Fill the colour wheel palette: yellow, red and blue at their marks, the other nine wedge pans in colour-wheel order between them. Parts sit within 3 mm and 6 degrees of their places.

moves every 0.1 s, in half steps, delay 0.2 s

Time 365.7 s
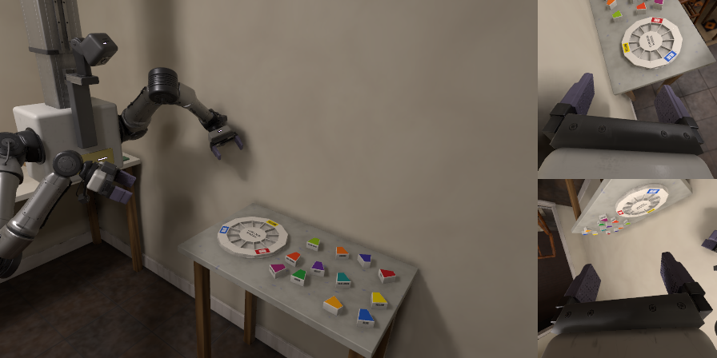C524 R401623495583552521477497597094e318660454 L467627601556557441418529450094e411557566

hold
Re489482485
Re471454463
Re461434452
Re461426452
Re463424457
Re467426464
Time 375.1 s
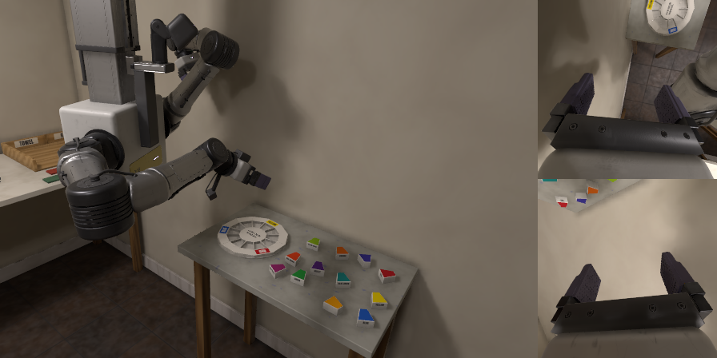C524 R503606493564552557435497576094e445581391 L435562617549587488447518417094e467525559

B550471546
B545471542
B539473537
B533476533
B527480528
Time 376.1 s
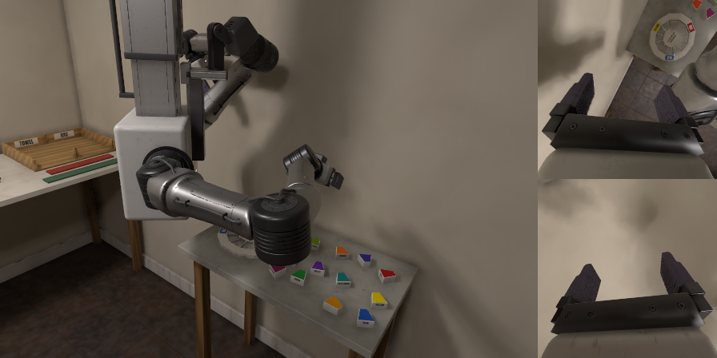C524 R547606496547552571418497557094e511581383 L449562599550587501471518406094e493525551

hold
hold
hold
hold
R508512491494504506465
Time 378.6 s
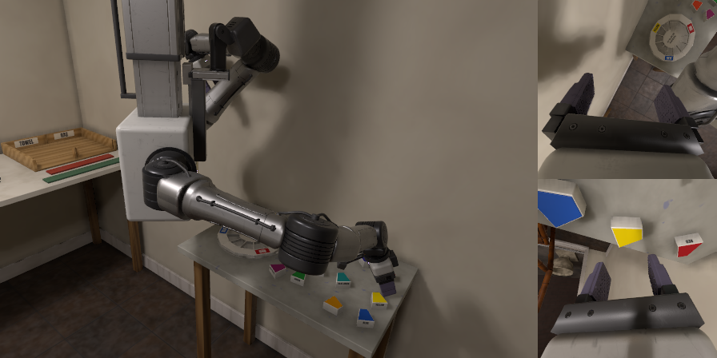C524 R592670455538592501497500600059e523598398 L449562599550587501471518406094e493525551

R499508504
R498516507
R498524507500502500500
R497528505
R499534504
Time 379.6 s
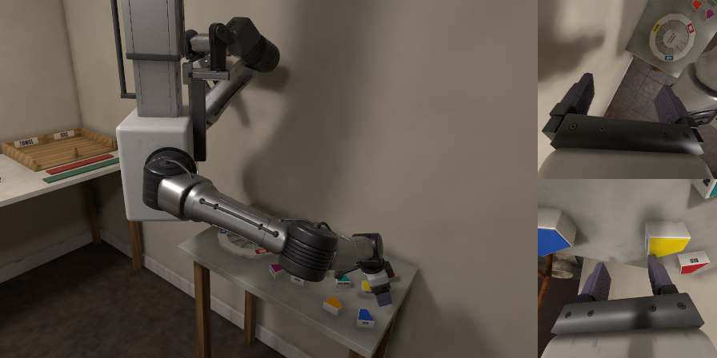C524 R592681457539592502498499600059e524604400 L449562599550587501471518406094e493525551

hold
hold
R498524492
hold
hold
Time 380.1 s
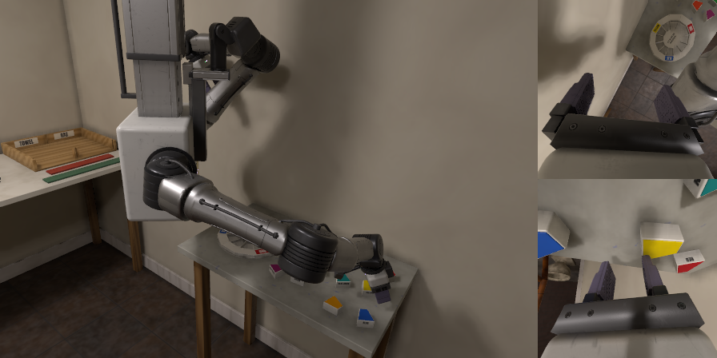C524 R592681458539592504497496600039e524605400 L450562599550587501471518406094e493525552

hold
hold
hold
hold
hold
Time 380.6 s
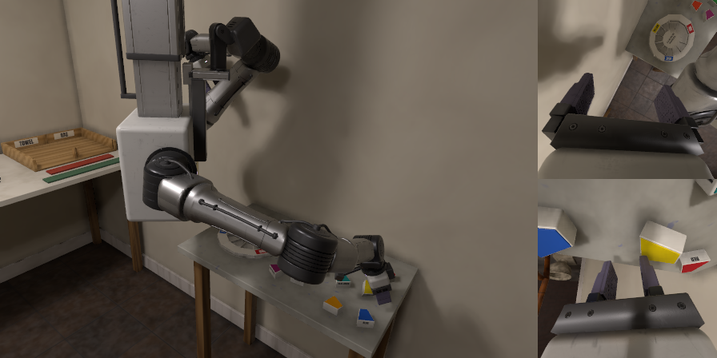C524 R591683456538592502497498600038e524606400 L450562599550587501471518406094e493525551

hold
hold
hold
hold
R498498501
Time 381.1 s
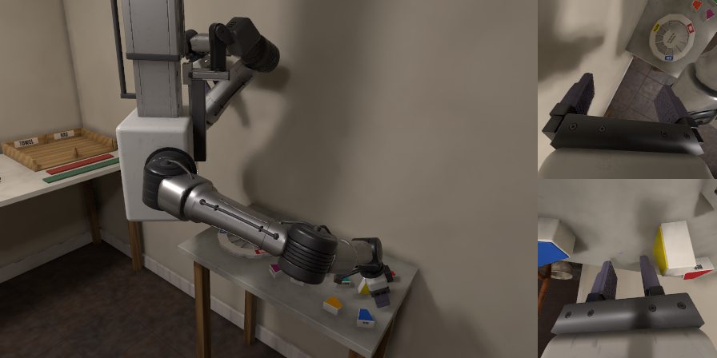C524 R591684457539592501498500600038e524606401 L449562599550587501471518406094e493525551

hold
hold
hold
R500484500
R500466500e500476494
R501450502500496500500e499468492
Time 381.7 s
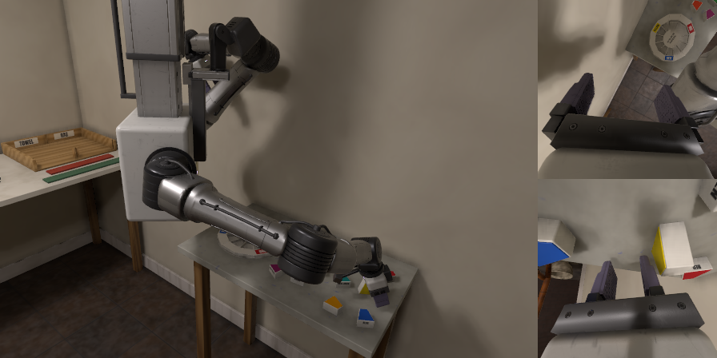C524 R591683457539592501498500600038e524605401 L449562599550587501471518406094e493525551

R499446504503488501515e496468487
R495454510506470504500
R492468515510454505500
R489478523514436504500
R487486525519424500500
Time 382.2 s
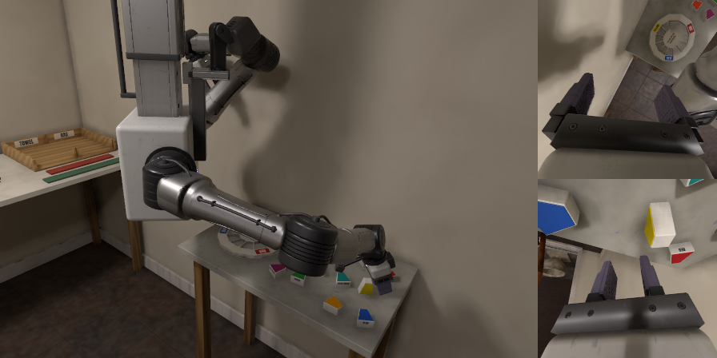C524 R590671458536593509482497598038e522598396 L449562599550587501471518406094e493525552

R487494525521422493500
R485498526525424487500
R485498526527424481500
R485500526529426474500
R487502523529434472500
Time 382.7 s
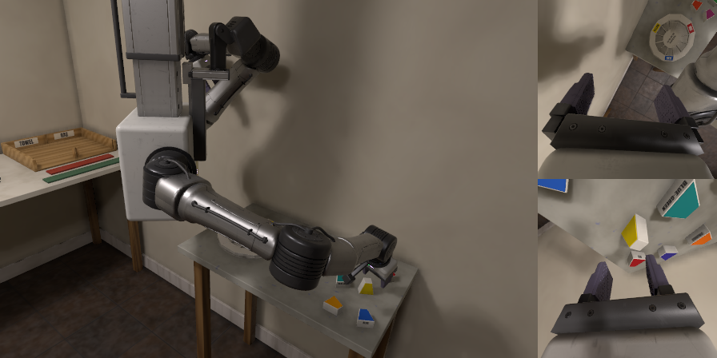C524 R587668465521586547425484564053e518606391 L449562599550587501471518406094e493525552

R488506521528444470500
R491508518525456473500
R492512513518468479500
R496508508511482488500
R499504503504494494500
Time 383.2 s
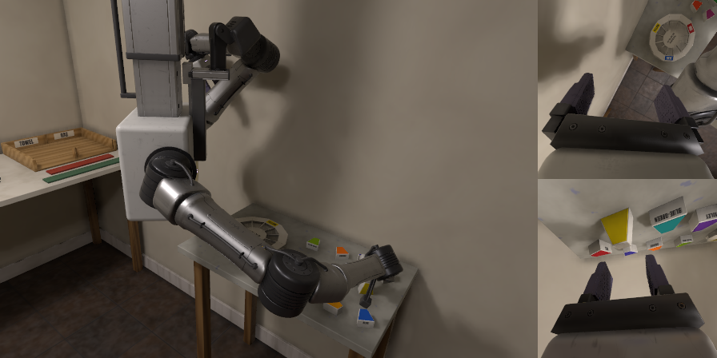C524 R584669470509567574401496515053e514620391 L449562599550587501471518406094e493525552

hold
hold
R503508501500496500500
R503518503500492500500
R502528506500492500500
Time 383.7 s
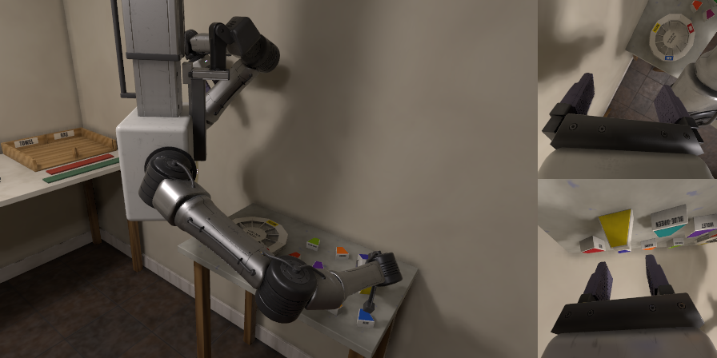C524 R583670471507564576400500509053e514622392 L449562599550587501471518406094e493525552

R501534504
R502538499498498501500
R502540499
R500534500
R500526500500500500482
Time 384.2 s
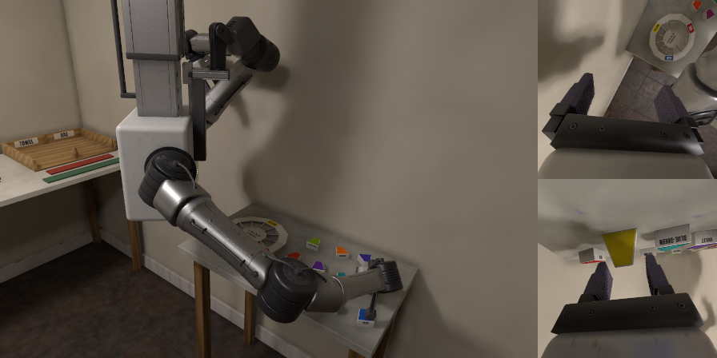C524 R584679472503564576400500504053e515627396 L449562599550587501471518406094e493525552

R500518500
R500512500
R500506500
hold
hold
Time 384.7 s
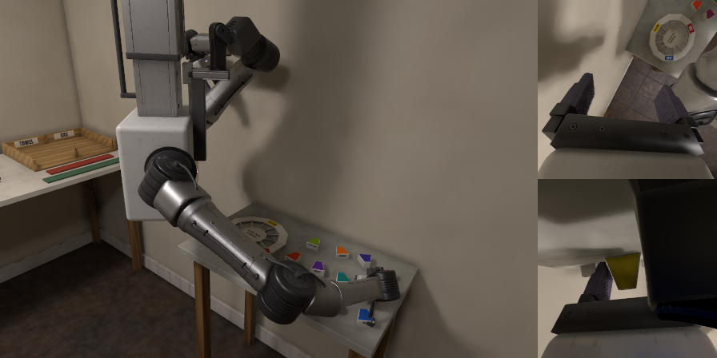C524 R584684472503564576400500504046e515629398 L449562599550587501471518406094e493525552

hold
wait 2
R500492500
R500484500496500499500
R503478501484496497500
R503478501471492495500
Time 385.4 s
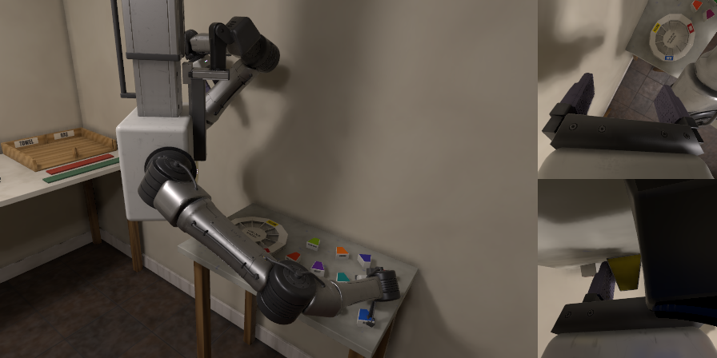C524 R584683472503565576400500504044e515628397 L449562599550587501471518406094e493525552

R503482503456488493500e534436514
R503490503444484491500
R504494501437482489500
R504498501436482490500
R504502501436484490500
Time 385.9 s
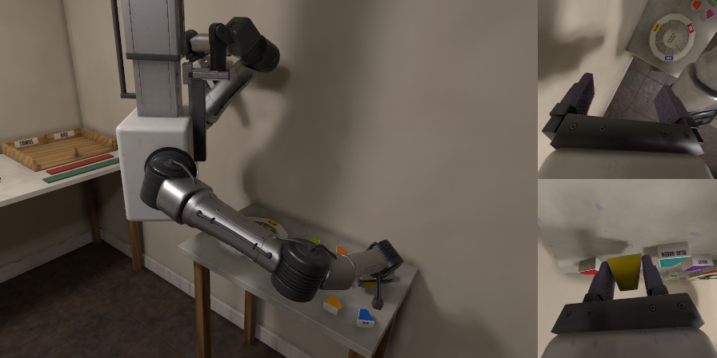C524 R584679472502590543401507491044e524613403 L449562599550587501471518406094e493525552

R505504503436484490500
R504506501436482490500
R504510501437484489500
R503516501444486491500
R501518504451486493500
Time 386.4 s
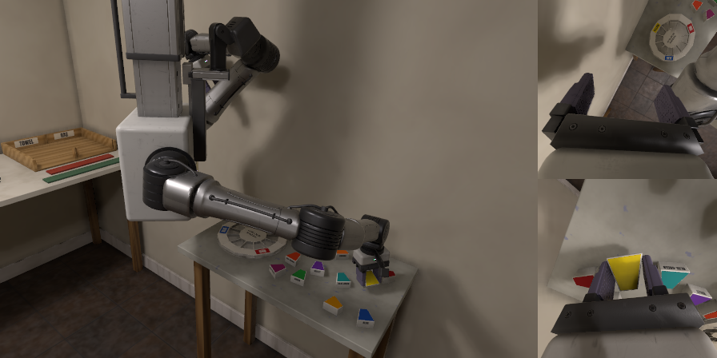C524 R586681472510598486404506471044e532603421 L449562599550587501471518406094e493525551

R501516502462490494500
R503516501473494496500
R502514499485496499500
R500510500494498500500
R500506500
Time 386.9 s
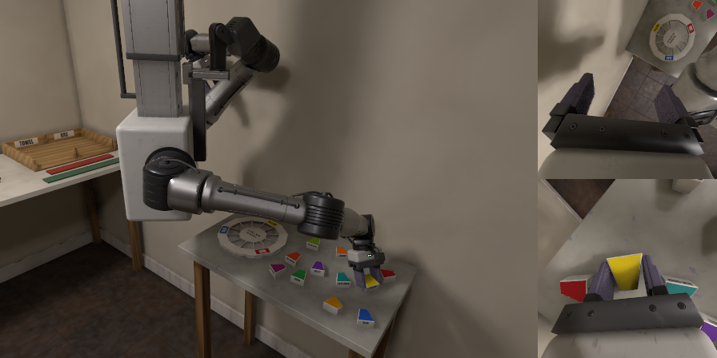C524 R586685472517589457407500463044e535604435 L449562599550587501471518406094e493525551

hold
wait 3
R500500500500500500513
hold
hold
hold
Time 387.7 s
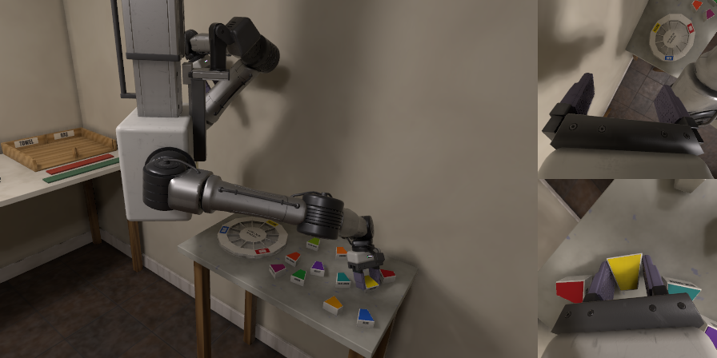C524 R586686472517588457407500463044e535605436 L449562599550587501471518406094e493525552

hold
hold
hold
hold
R500484500
R500466500499500498503
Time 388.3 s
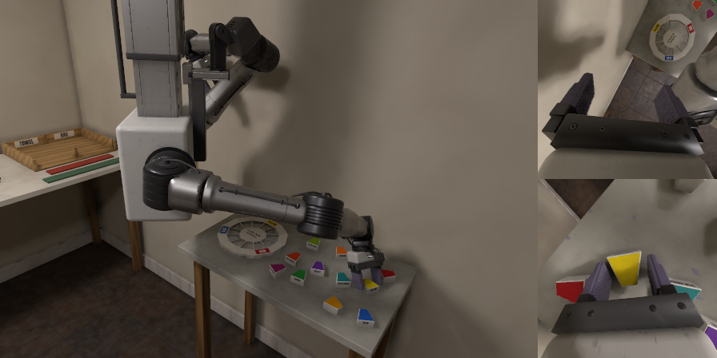C524 R586686472517588457407500463057e535605436 L449562599550587501471518406094e493525552

R500452500504508494500e501462483
R500448500513518489500
R502452499523532482500
R502460499532544475500
R503468501541558470500
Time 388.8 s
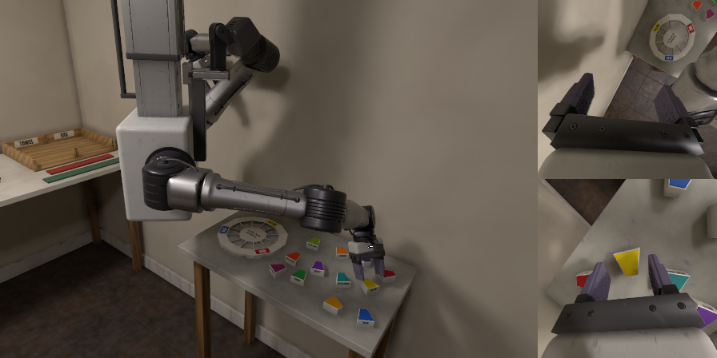C524 R586674473520591463404511475060e535597430 L449562599550587501471518406094e493525552

R503474501547568470500
R504482501553572474500
R503492501554574478500
R503506501555576482500
R503516503554574486500
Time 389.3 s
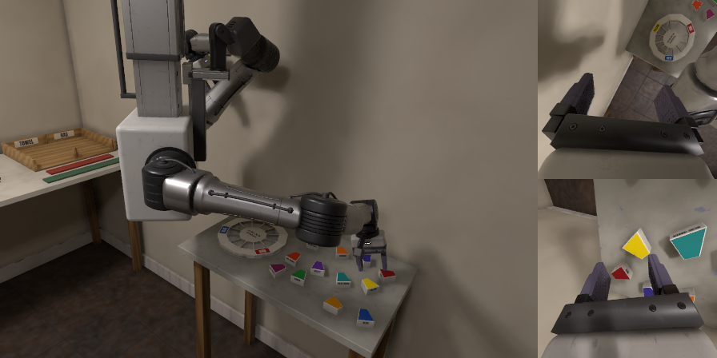C524 R587668473528595489415530544060e531597414 L449562599550587501471518406094e493525552

R503522501550564492500e481532462
R503522501543554496500e484526471
R503522501533540498500
R501518502523526499500
R500514500513514500500
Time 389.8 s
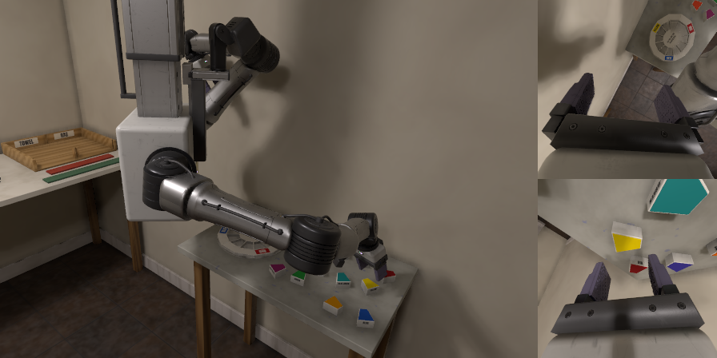C524 R588673473535593512455506589060e526605405 L449562599550587501471518406094e493525552

R500508500506508500500
hold
R500502500
hold
hold
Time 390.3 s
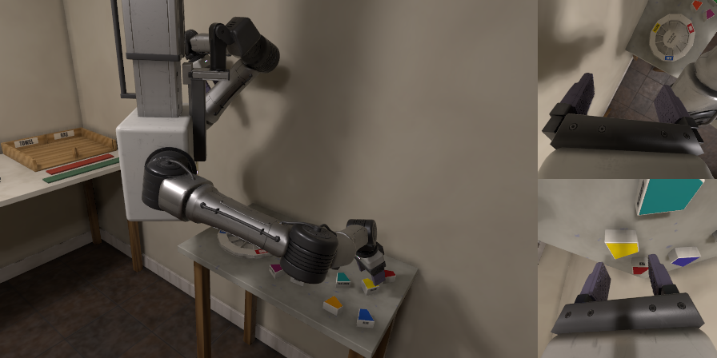C524 R588675473536592515462500592060e525608404 L449562599550587501471518406094e493525551

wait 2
R500514500
R500530500
R500536500
R500528500500500500478
R500520500
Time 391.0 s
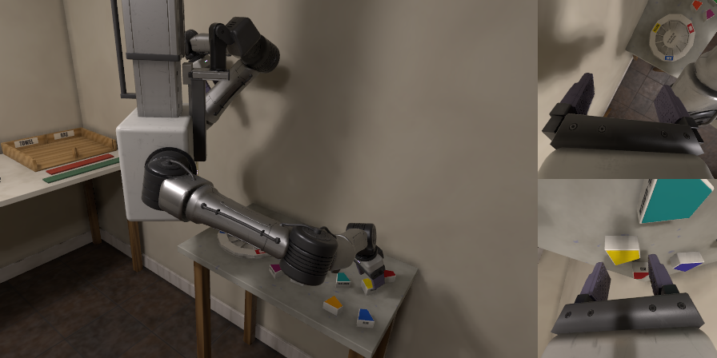C524 R588680473536592515461500592060e525610405 L449562599550587501471518406094e493525551

R500512500
hold
hold
hold
hold
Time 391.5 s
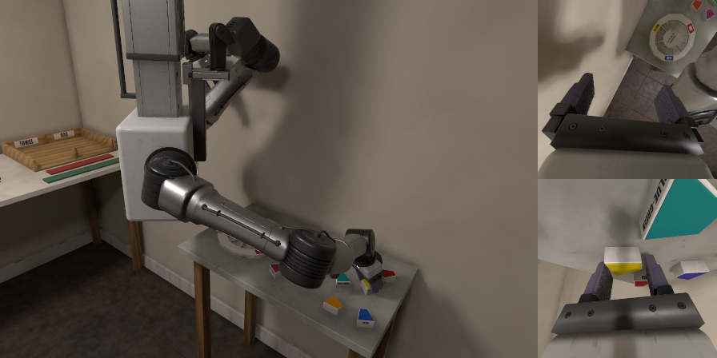C524 R588683473536592515461500592044e525612405 L449562599550587501471518406094e493525551

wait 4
R502500499
hold
hold
hold
R500484500500500500490
R498466501
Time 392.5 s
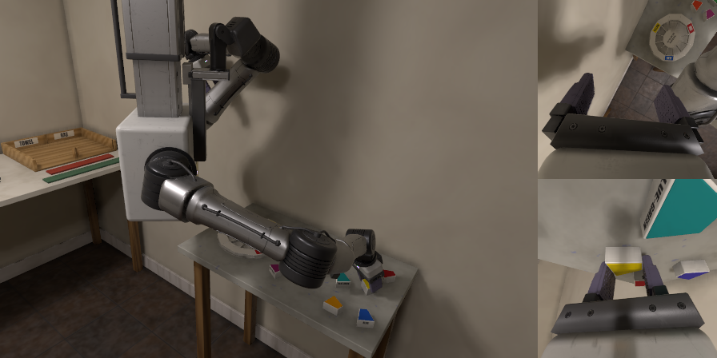C524 R588683473536592515461500592044e525612406 L449562599550587501471518406094e493525551

R497450503500496500500
R489448512500490500500
R473450528500480500500
R452458547500468500500
R431470571500452500500e506478506
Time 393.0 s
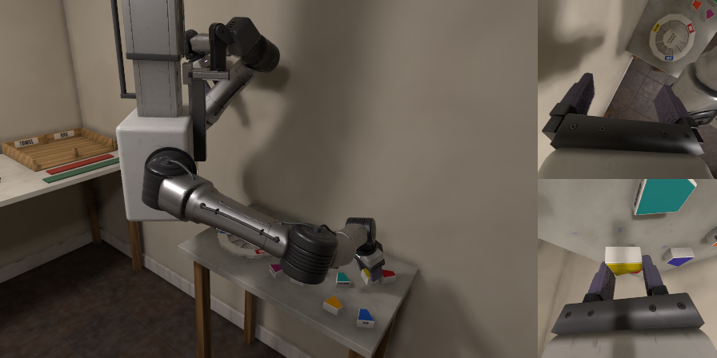C524 R585672476535592518454500589044e525606403 L449562599550587501471518406094e493525552

R413480588500438500500
R405490594501432502500
R402498593501432502500
R403500595501432502500
R402500593500432500500e521498552
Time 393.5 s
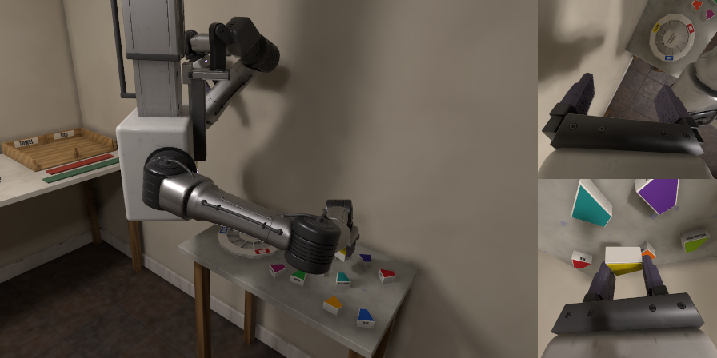C524 R563667498521592533415500552044e528604408 L449562599550587501471518406094e493525552

R402500593500434500500
R403500591500434500500
R403500591501432502500
R403500589501432502500
R403500589500434500500
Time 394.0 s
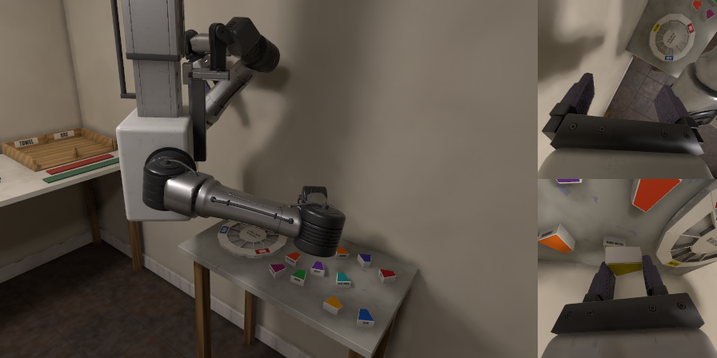C524 R536667523497592539400500492044e533605426 L449562599550587501471518406094e493525551

R405500588500434500500
R411504582500438500500e503506600
R421510572502446499500
R438518556500456500500
R452522541501466502500
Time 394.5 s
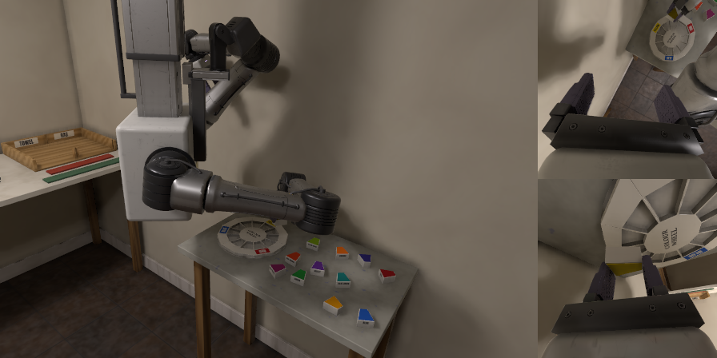C524 R512668545476592531421500438044e535608452 L449562599550587501471518406094e493525551

R469520527501478502500
R480518517500488500500
R490514508500494500500
R497510503
hold
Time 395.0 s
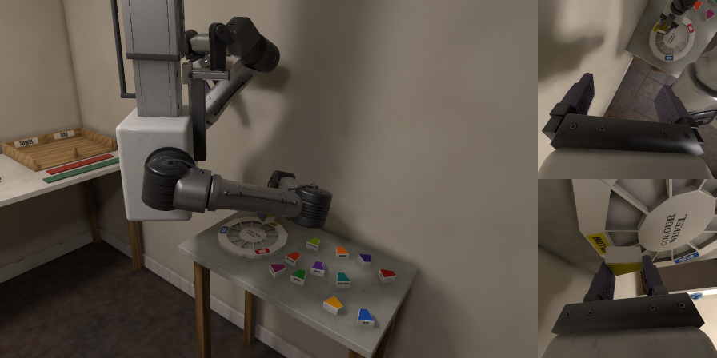C524 R504673552470592525435500424044e533612462 L449562599550587501471518406094e493525551

hold
hold
R501508497499498498500
R503518497
R501524497
R502522499
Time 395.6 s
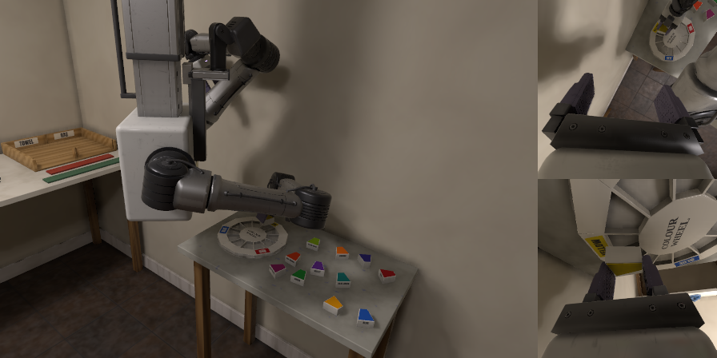C524 R504675552470592525435500424044e532614462 L449562599550587501471518406094e493525552

R500520500
R500518500
R500514500
R500510500
R500506500
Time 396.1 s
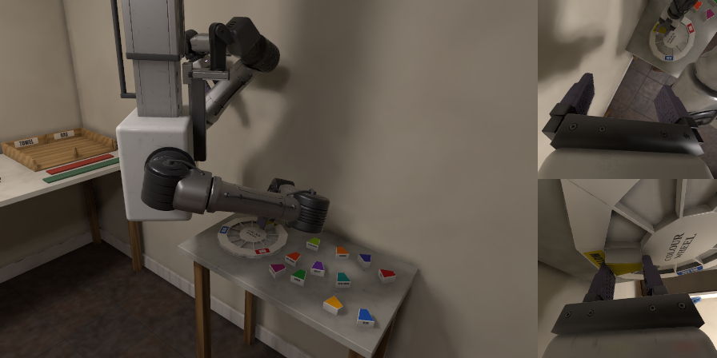C524 R504681552470592525435500424044e531617462 L449562599550587501471518406094e493525552

hold
hold
R500502500500500500515
hold
hold
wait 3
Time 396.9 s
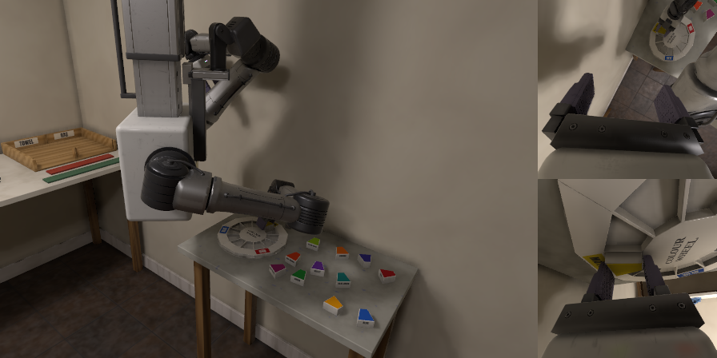C524 R504682551470592525435500424056e531617462 L449562599550587501471518406094e493525552

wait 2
R500484500
R502466499
R516452492498504494500
R534448481496508489500
R558452464495514478500
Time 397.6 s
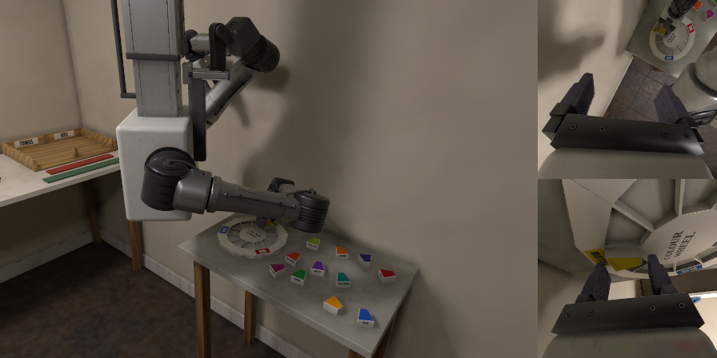C524 R504677551471592525435500424059e533613461 L449562599550587501471518406094e493525552

R581462450494520470500
R603478437494526468500
R617490426496530468500e507454439
R622498422499532471500
R620500425501530477500
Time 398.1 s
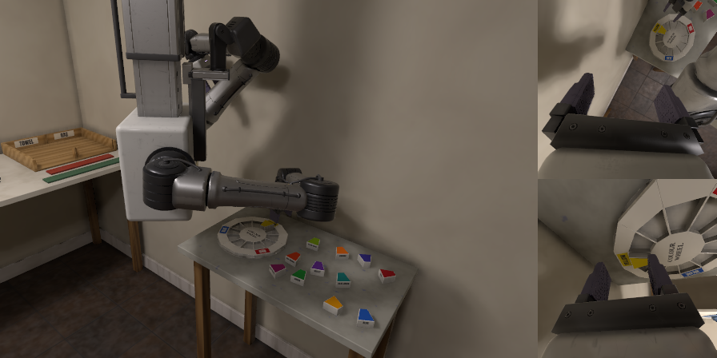C524 R525667539497597524424513436059e536599448 L449562599550587501471518406094e493525552

R619500425505528484500
R619498425506528487500
R616500424509528495500
R615502426511526501500
R614504425513524508500e489512453
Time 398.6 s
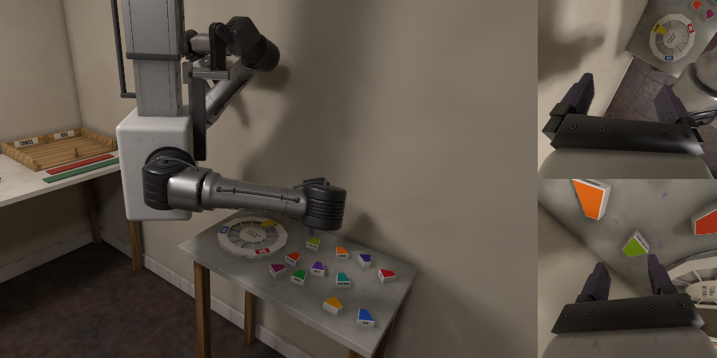C524 R557667519520595524413529460059e535598430 L449562599550587501471518406094e493525552

R613508427513524513500 Le500502500
R613514427515522520500
R607520429515520527500
R597518437513518527500
R580522448511514526500
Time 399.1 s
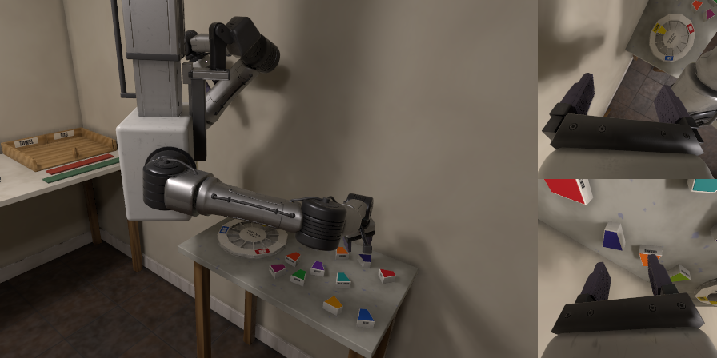C524 R588669499514594532404520483059e533605423 L449562599550587501471518406094e493525552

R557522462509510522500
R536520475505506515500
R520516489503504509500
R509510497
hold
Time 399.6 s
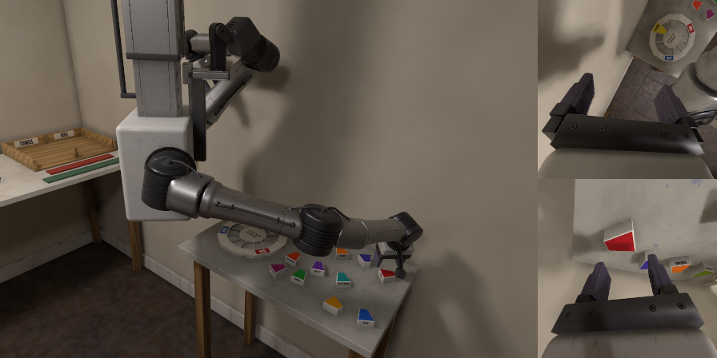C524 R605674488499592539400501494059e533613436 L449562599550587501471518406094e493525552

hold
hold
hold
R500516500
R500530500
R498534501
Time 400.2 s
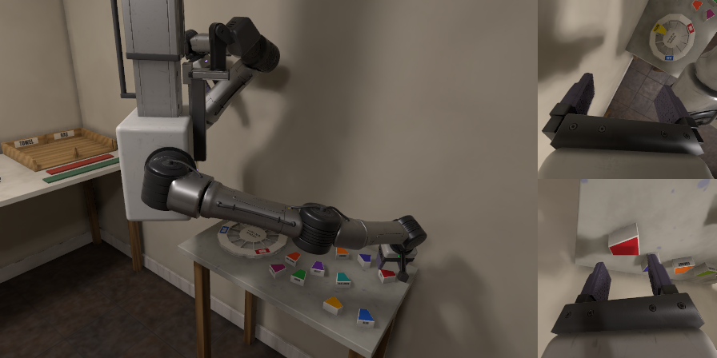C524 R605675488498592539400500495059e533614438 L449562599550587501471518406094e493525552

R500528500500500500479
R502520499
R501512502
R500506500
hold
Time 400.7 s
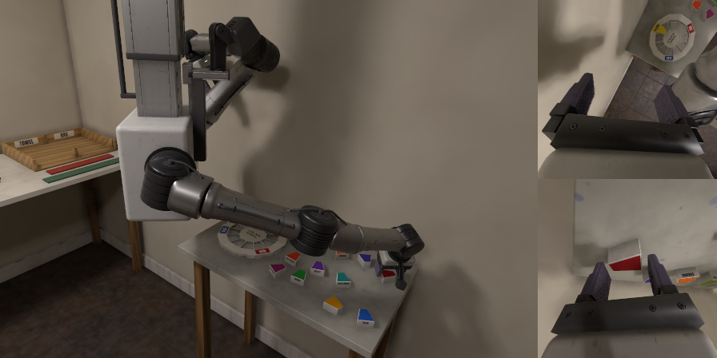C524 R605683488498592539400500495059e533618442 L449562599550587501471518406094e493525552

hold
hold
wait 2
R500484500500500500490
R500466500
R496450501500498500500
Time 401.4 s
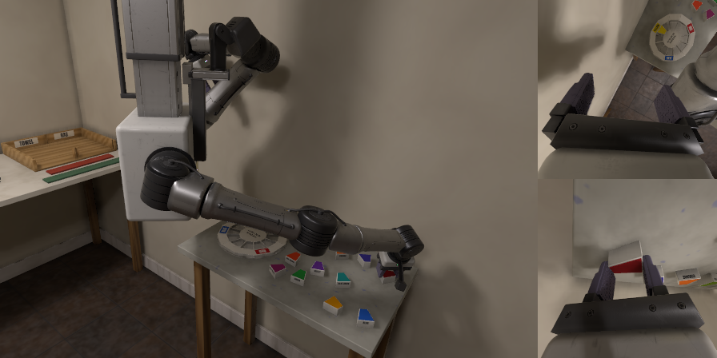C524 R605683488498592539400500495044e533618441 L449562599550587501471518406094e493525552

R485446505500492500500
R462450512500482500500
R437458519501470502500
R408470528501454502500
R385480536501444502500
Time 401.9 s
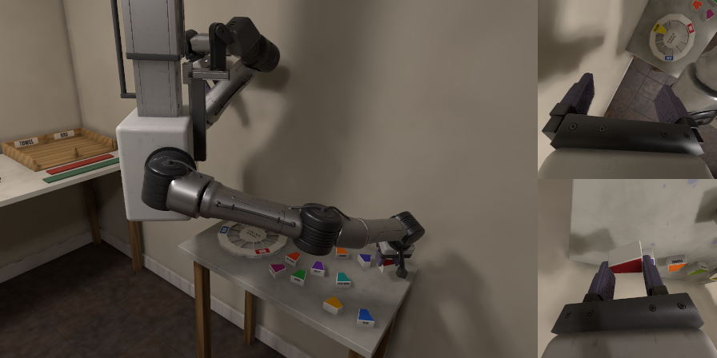C524 R600671490495592539401501485044e533610429 L449562599550587501471518406094e493525552

R372490540500438500500e494486462
R370496539500436500500e496488476
R371500538501436502500
R375502537499438503500
R373502537499438503500
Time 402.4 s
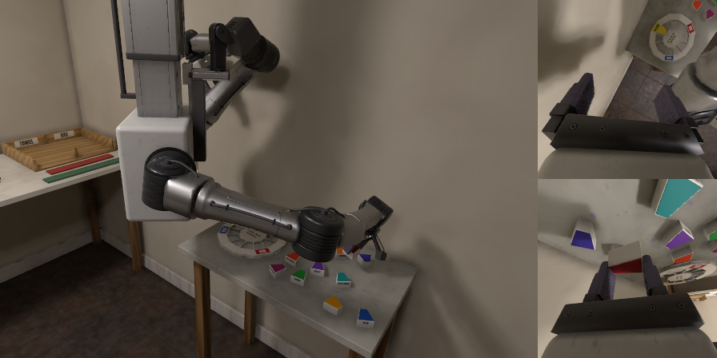C524 R568667499476592531422501438044e532607420 L449562599550587501471518406094e493525552

R373500537501438502500
R373500537501436502500
R375502537501436502500e510500543
R376502539500436500500
R380500537500440500500
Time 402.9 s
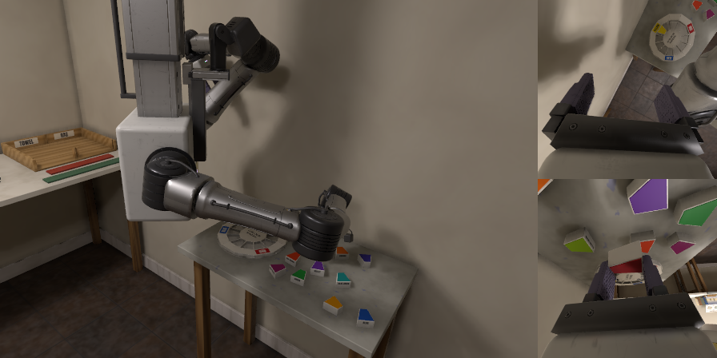C524 R535667508463592512468500405044e533607426 L449562599550587501471518406094e493525552

R385506534501444502500
R400512529501450502500
R421518524500458500500
R440520517500470500500
R460520513500480500500
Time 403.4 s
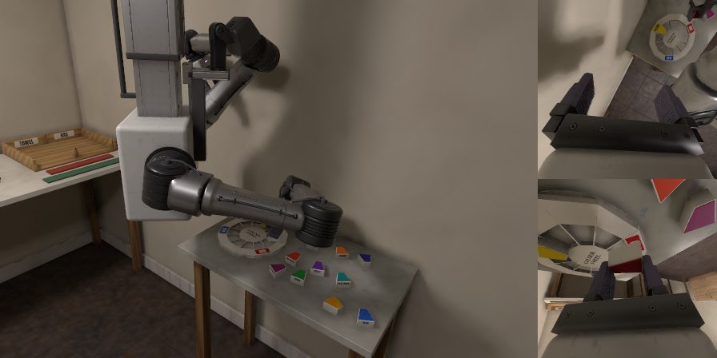C524 R505669516462592493519500402044e534610442 L449562599550587501471518406094e493525552

R475518506500488500500
R489514504500494500500
R496508501
hold
R500500500500500500500
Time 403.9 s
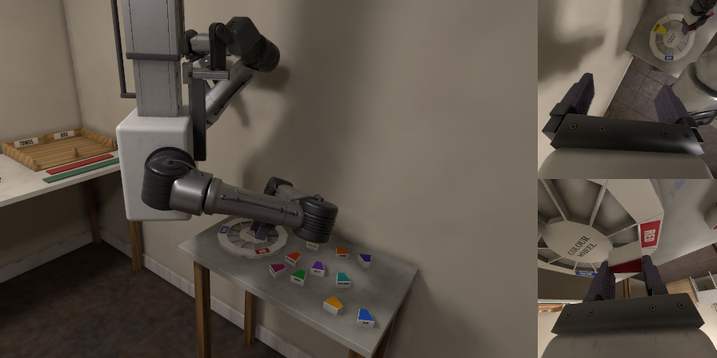C524 R497673519463592487533500406044e534613447 L449562599550587501471518406094e493525552

R500500500
hold
R500502500
R502510499
R504518499e499502504
R502522499
R502522499500498500500
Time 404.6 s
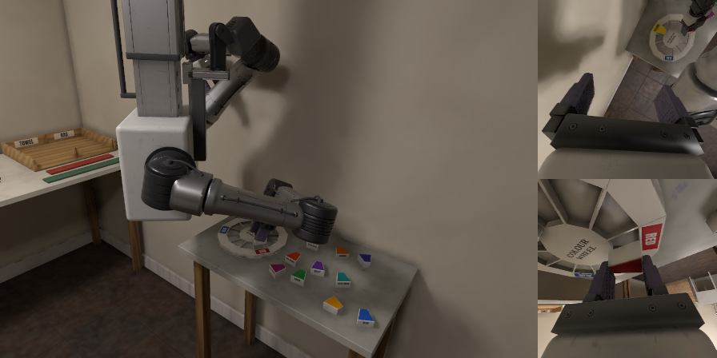C524 R497676519463592487533500406044e534614447 L449562599550587501471518406094e493525552

R500520500
R500518500500500500500
R500514500
R500510500
R500506500
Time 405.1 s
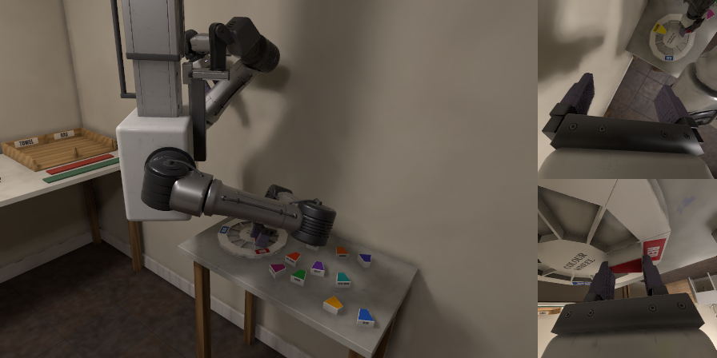C524 R498681519463592487534500406044e533617448 L449562599550587501471518406094e493525552

hold
hold
R500502500500500500515
hold
hold
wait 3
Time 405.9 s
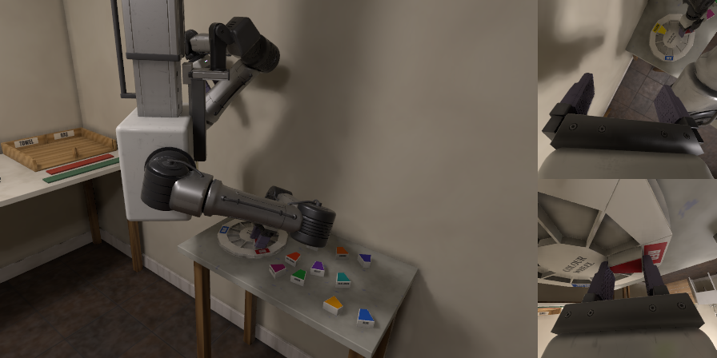C524 R498682519463592487534500406054e533617448 L449562599550587501471518406094e493525552

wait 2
R500482500
R502466499499500498500
R511454490501502491500
R524450477505504482500
R547452457509506470500
